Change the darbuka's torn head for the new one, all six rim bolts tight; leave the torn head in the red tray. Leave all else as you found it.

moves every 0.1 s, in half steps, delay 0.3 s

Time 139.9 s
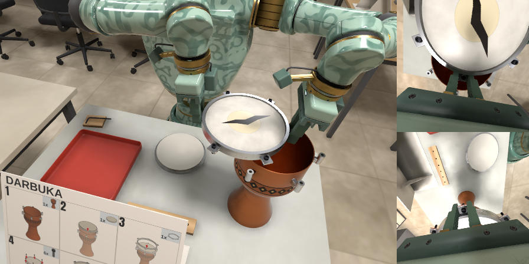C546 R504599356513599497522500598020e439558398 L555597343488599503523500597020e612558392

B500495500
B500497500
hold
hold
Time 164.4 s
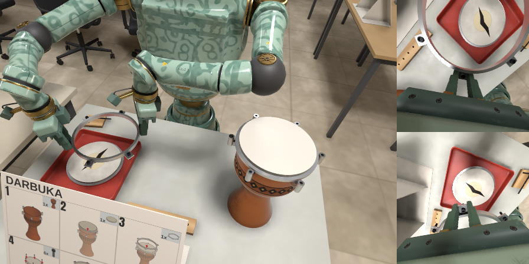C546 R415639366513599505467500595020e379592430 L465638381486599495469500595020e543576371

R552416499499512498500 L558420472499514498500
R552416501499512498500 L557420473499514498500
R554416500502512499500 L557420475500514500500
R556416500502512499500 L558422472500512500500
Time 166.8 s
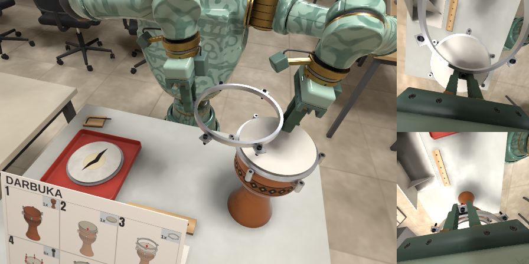C546 R500592357513599497520500598020e436552400 L552591345485599503522500598020e608559392

B500503500
B501513501
B501525502
B501536503
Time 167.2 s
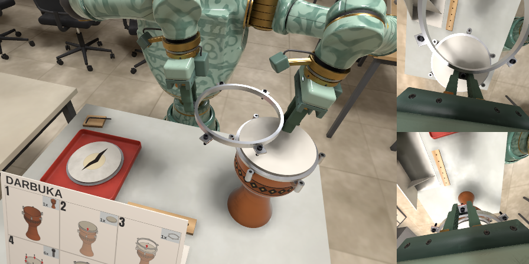C546 R500592357514599497520500598020e436552400 L552591345486599503522500598020e608559392

B501542504
B502541504
L498498501 B502535503
B501525502
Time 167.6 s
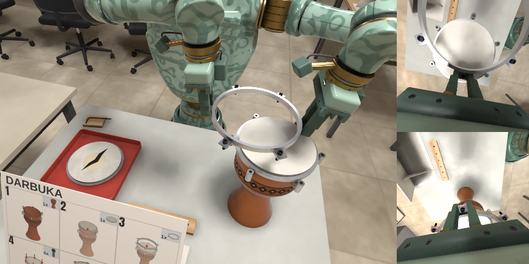C546 R512592354514599497520500598020e445552398 L564591342486599503521500598020e618559390

hold
hold
hold
hold
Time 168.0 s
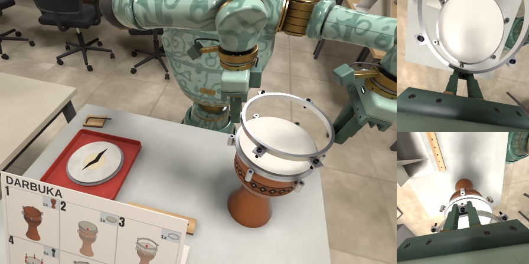C546 R526592350513599497519500598020e460552393 L578591338486599503521500598020e632559387

hold
hold
hold
hold
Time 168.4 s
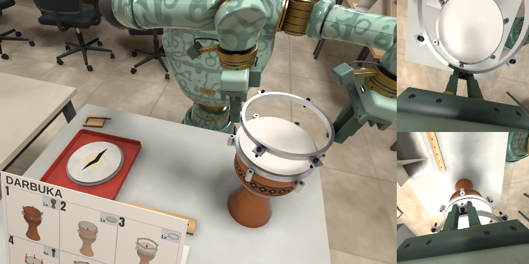C546 R525592350514599497519500598020e460552393 L578591339486599503520500598020e633559387

hold
hold
R499518502500500500500 L498520501500502500500
R497538503500502500500 L496540499
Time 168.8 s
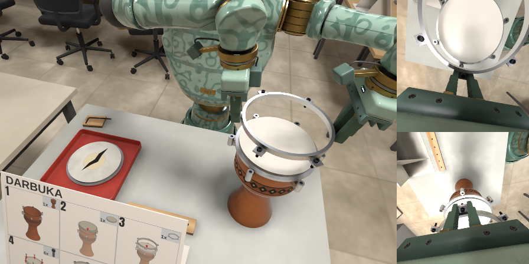C546 R525592350514599497519500598020e460552393 L578591339486599503520500598020e633559387

R496546501 L496546499
R496538501500502500500 L496536499500502500500
R499522502 L498520501
hold
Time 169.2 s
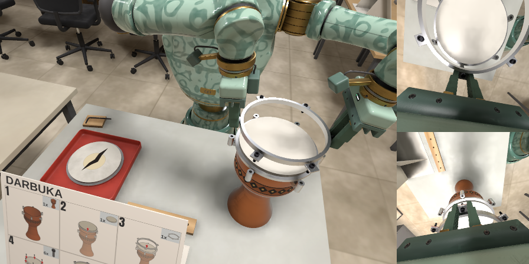C546 R525597350513599497520500598020e459555392 L577596338486599503521500598020e633562387

hold
hold
hold
hold
R499498502 L499496504
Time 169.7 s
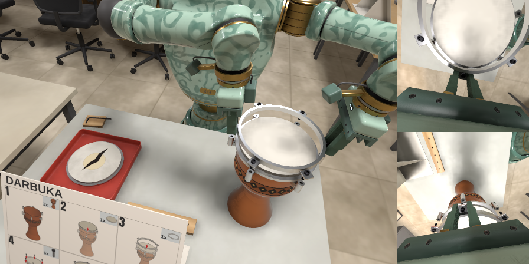C546 R524601350514599497520500598020e458558392 L577600338486599503522500598020e633564387

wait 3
R501510502 L501508502
R501520502 L501518502
R499520498498500501500 L499518498
R501514496 L500512494
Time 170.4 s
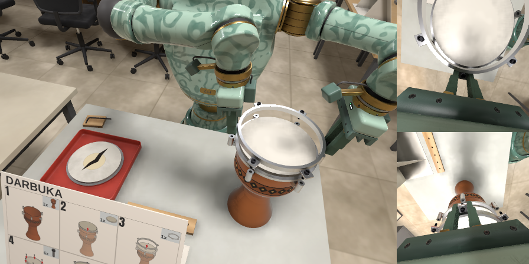C546 R524601350514599497520500598020e458558392 L577600338486599503522500598020e634564387

R505506496 L505504496
R509502502 L509500502500500500500
R509498508 L509498508
R502500514 L502498514
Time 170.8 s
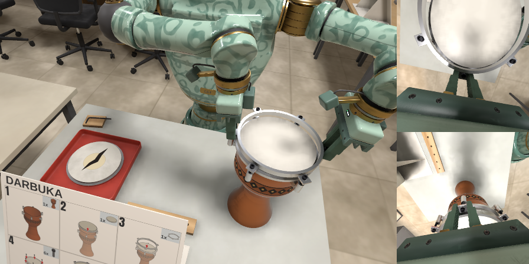C546 R525605350514599497521500598020e458560392 L577604337486599503522500598020e634566387

R496500514 L496498514
R489500512 L489498512
R487498506 L487498506
R487498498 L487498500
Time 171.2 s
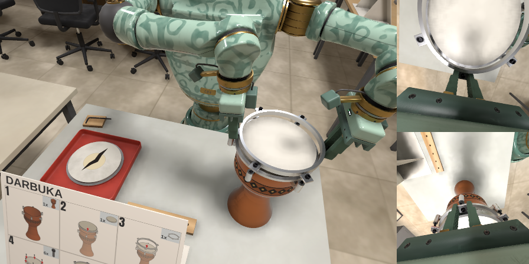C546 R526606351514599496521501598020e458560392 L578604339486599503522500598020e635566388

R491498492 L491500492
R497500489 L496500487
R503500489 L503498489
R508498491 L510498493
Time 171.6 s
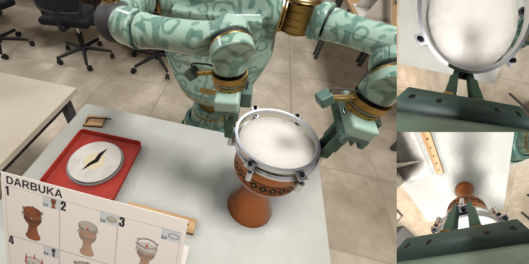C546 R523606352514599497520501598020e456561392 L576604339486599503522500598020e634566387

R512498498 L512498498
R514498504 L514498504
R507498510 L507498510
R500498513 L498498513
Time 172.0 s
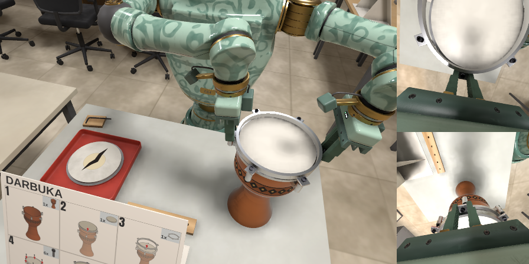C546 R524606349514599497520500598020e457561392 L577605337486599503522500598020e633566386

R492500509 L492500509
R493502504 L493500504
R496504501 L496502501
L498502501
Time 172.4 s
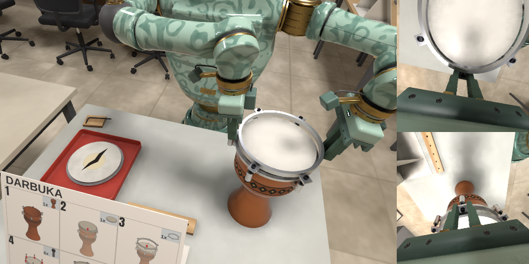C546 R525606351513599496520501598020e457561392 L578605339486599503522500598020e635566388

R501500502
R501500502
L501498502
hold
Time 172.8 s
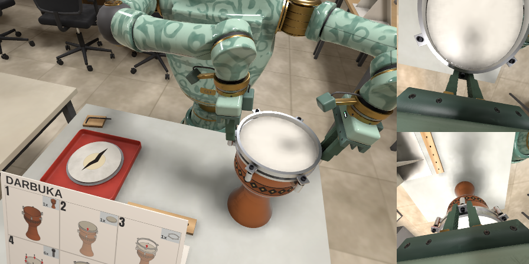C546 R525607351513599497521501598020e457561392 L577606339486599503522500598020e634567387

hold
R498502501 L499502502
R498506501 L498506501
R500508500 L498508501
R500506500 L500506500
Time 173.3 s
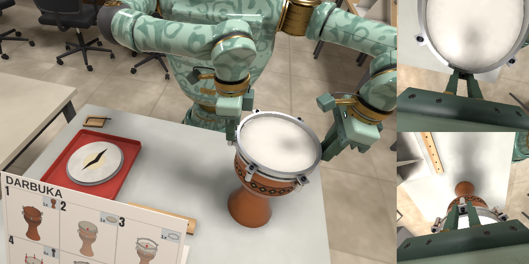C546 R525607351514599497521501598020e457562392 L577606339486599503522500598020e634567387

hold
hold
hold
hold
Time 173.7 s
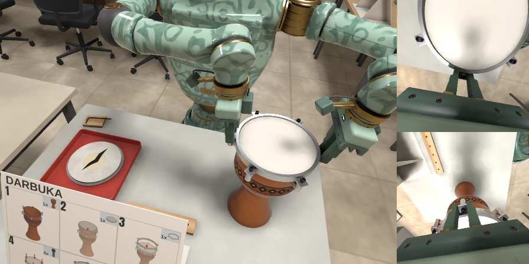C546 R525609351514599497520501598020e457563391 L577608338486599503522500598020e634568387

hold
L501500502
hold
hold
R501500502500500500520 L501502502500500500520
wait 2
R498498501
R499484502500500500530 L498486501
R497458503 L498464501
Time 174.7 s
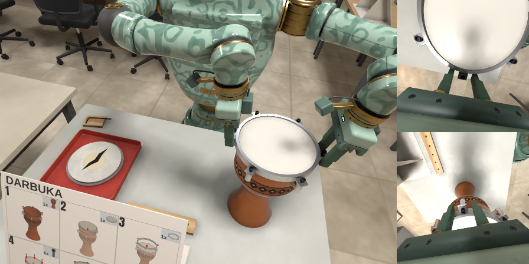C546 R525609351514599497521501598040e457563391 L577608338486599503522500598040e635568387

R477454520500506500500 L480444510499510504500
R439478548502518499500 L447432524497528511500
R411512566506538500500 L412438539496546520500
R401538574511560501500 L389456548492558528500
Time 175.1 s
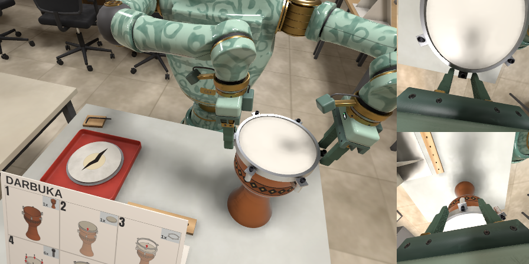C546 R524606351514599497521501598070e457561392 L577605338486599503522500598040e634566387

R405554572513576500500 L383474554488564531500
R407558574513582500500 L381480555485566534500
R405558574513582502500 L381480555483564534500
R405558572513582502500 L379480555479562535500
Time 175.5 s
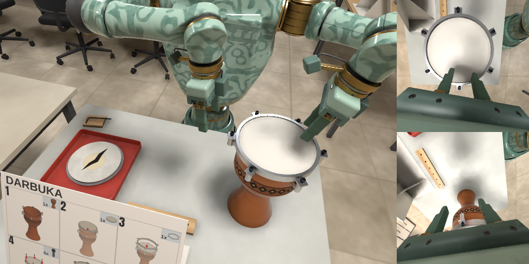C546 R509606362513599496545498589070e437557396 L561593345475597505548508587040e630564384

R405560572513582500500 L379480555475562537500
R405560572511582501500 L379478555474560537500
R403560573509582503500e424518567 L379478555470558538500
R405558572509582503500 L381478555466556539500
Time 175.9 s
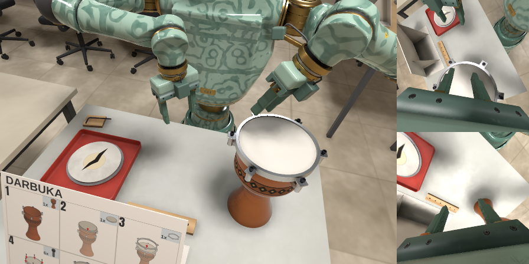C546 R490618377510599497587493549070e418557405 L537589356457590510578532555040e622569377

R405558574509582503500 L388480550467550537500
R405558574507582502500 L401482544470542532500
R405560572507582502500 L421486536480528523500
R404558571507580502500 L445490525489512512500
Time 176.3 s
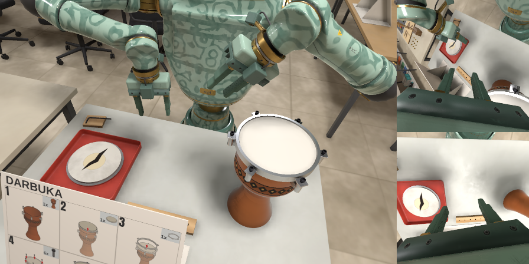C546 R471630392507600497599493493070e401560420 L512585368440579514580559510040e607578370

R404558571506582505500 L469494516
R404558569506582505500 L488496508
R404558571504582505500
R405558572504580505500
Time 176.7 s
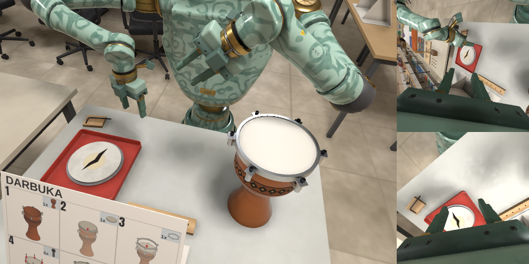C546 R451643407505600499578495438070e388566441 L495582375431571516569570484040e593584367

R412556575503572503500
R417552571501560504500
R431542556501540504500
R449528540501518504500
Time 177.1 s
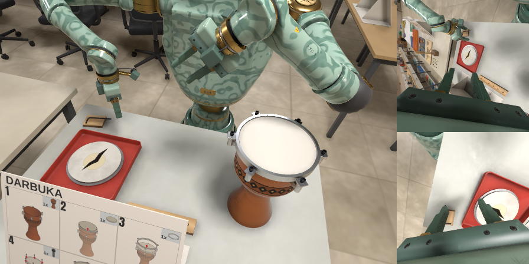C546 R432654422502600499530499405070e383573469 L494582376431571516569571484040e592583366

R471516521
R488506510
hold
hold
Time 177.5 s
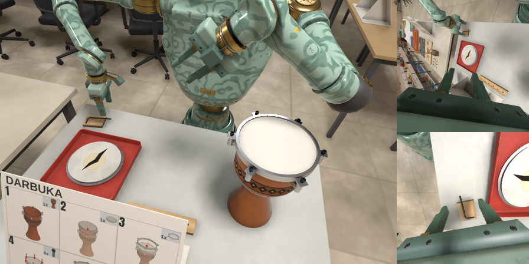C546 R418663434500600500500500400070e385574488 L494582376431571516569571484040e592584366

L500500500
hold
hold
L502500499
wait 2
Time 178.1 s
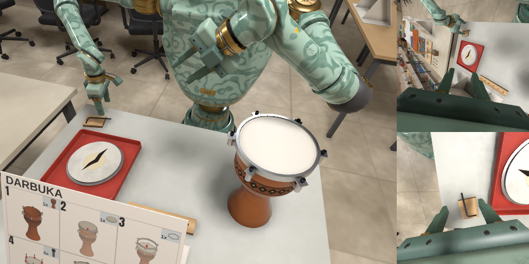C546 R416664435500600500500500400070e385574489 L493582376431571516569571484040e592584366

R502500499
hold
R500498500
R500498500 Le515474500
Le529450500
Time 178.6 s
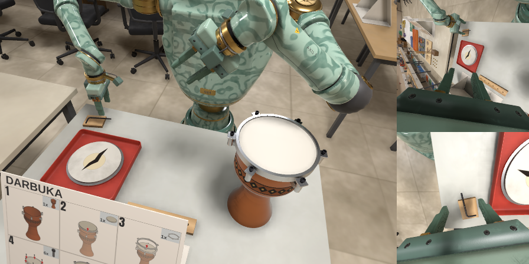C546 R416664435500600500500500400070e385574489 L494582376431571516569571484040e592584366

Le536438502
Le530440503
Le526444505
hold
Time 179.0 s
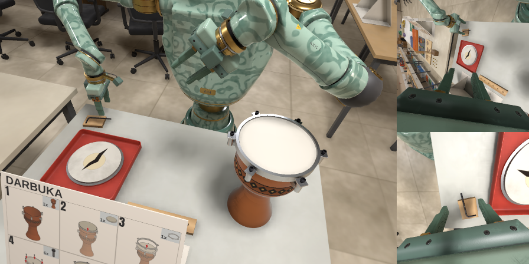C546 R416664435500600500500500400070e385573489 L494582376431571516569571484040e595579366

hold
hold
R501526502500500500460
R501554504500502500460
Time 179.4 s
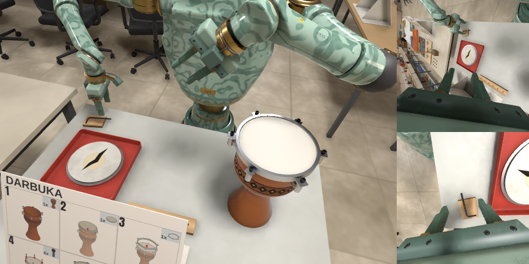C546 R416664435500600500500500400070e385573488 L494582376431571516569571484040e599568367

R502570506500502500476
R501566504
R501548502
R501528502e502514485
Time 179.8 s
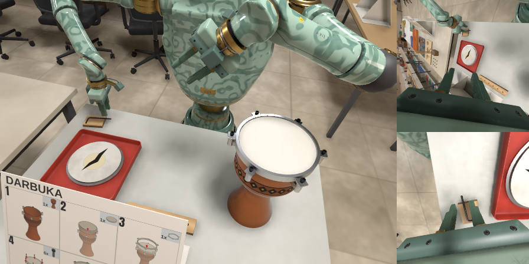C546 R417672435500600500499500400030e384574485 L494582376431571516569571484040e600568367

R500516500
R501512502
hold
R501500502499500498472
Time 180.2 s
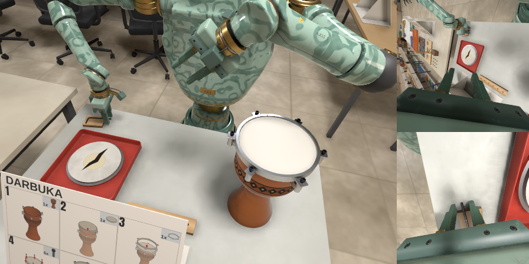C546 R417681436500600501499501400029e383577477 L494582376431571516569571484040e599569367

hold
R500500500
L500500500
hold
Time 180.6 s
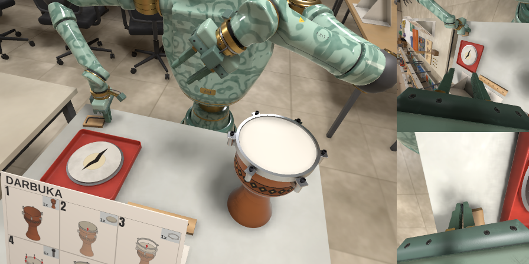C546 R417682435501600500499500400005e383577477 L494582376431571516569571484040e599568367

hold
hold
R501474502
R504446499500496500500
R512424490499484498500
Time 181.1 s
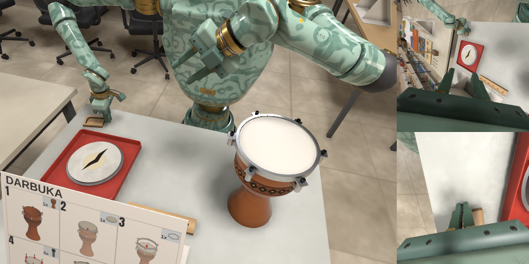C546 R417682435500600500499500400005e383578476 L494582376431571516569571484040e599569367

R521418479499468496500
R529428470496448493500
R531442466495430489500
R535450462492422488500
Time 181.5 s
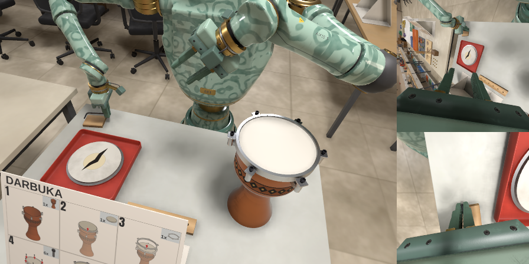C546 R418673435501600500503500400005e384575482 L494582376431571516569571484040e599569367

R537454462490420488500
R538456461488420489500
R538456459486420489500
R538456459482422489500
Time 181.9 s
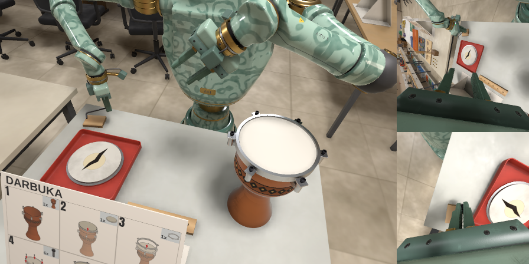C546 R424660428508600498547494412005e384573483 L494582376431571516569571484040e599569367

R538458459480422489500
R538458461481422491500
R538458459479424492500
R538458459476424490500e498494465
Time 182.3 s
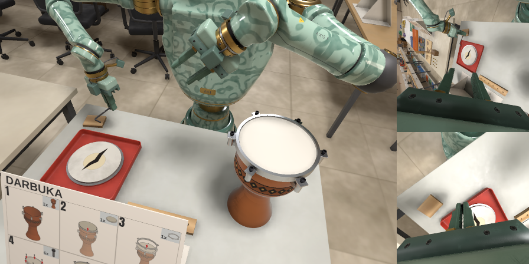C546 R431651419518598496586482452005e383573478 L494582376431571516569571484040e599569367

R538458459472424492500e500492465
R538456461471424494500e500492465
R538456461471426494500e501494462
R538456461469426493500e502494464
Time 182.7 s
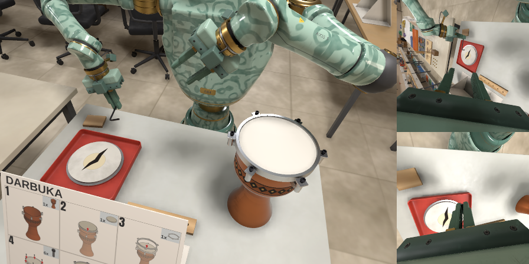C546 R440641410529595494595472515005e383572469 L494582376431571516569571484040e599568367

R538458459467426493500e502494464
R538458459465428494500
R538456461463430494500
R538456461461430495500
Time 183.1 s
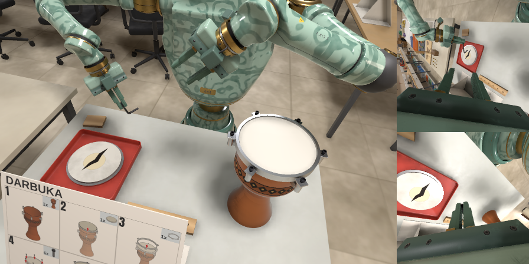C546 R447634403537593492575475561005e383571463 L494582376431571516569571484040e599569367

R538456461459430496500
R538456461457432494500
R537456462455432495500
R537456462453434497500
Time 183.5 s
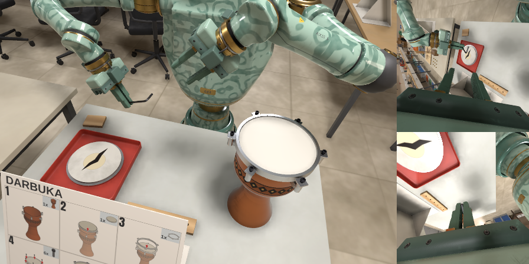C546 R455625394545589490533494594005e384570455 L494582376431571516569571484040e599568367

R538456461453434497500e511498461
R538456461451436496500
R536456460449438497500
R537458462447438497500
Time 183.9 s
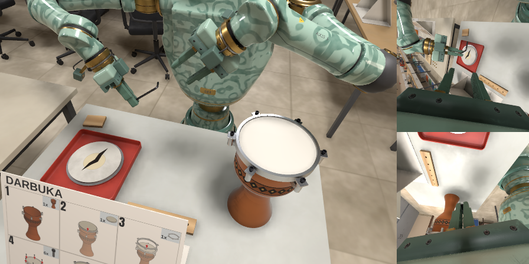C546 R462616386554583488484524596005e386571447 L494582376431571516569571484040e599568367

R537456462445440498500
R537456462445442498500
R538454459448446499500
R543448454462462499500e528494448
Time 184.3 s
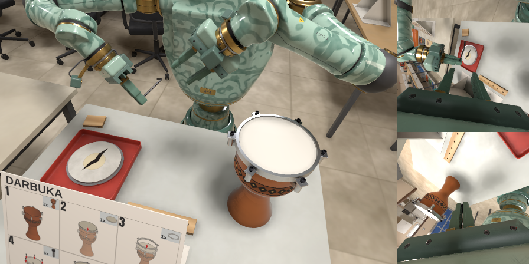C546 R470607377562577486447554565005e389572439 L494582376431571516569571484040e599568367

R546446451479482500500
R540454459
R529466472
R514482485
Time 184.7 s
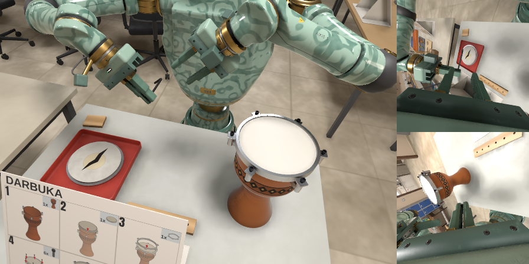C546 R478598369568571485431570520005e394574430 L493582376431571516569571484040e599568367

hold
hold
R499498502
L499500502500500500485
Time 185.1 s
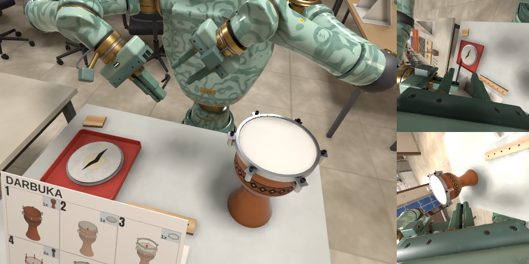C546 R484591362569571484431570516005e399570421 L494582376431571516569571484040e599568367

L489506512
L479516521
L468524526500502500500
L464528525
